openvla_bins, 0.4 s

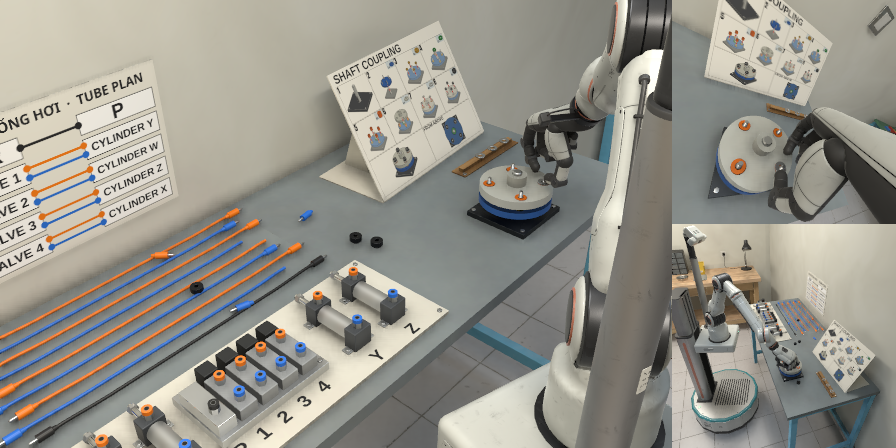R 427 -96 1529, 3 83 56, -28 -53 80, 17, tips 24 38 154, 25 92 156, 9 61 97, -14 59 86, -31 58 77. Base. Camera 880, -4 -83 -56

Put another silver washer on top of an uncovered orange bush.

83 102 111 128 110 116 37 128 129 128 128 128 128 128 128 131 127 127 130 128 129 129 128 128 128
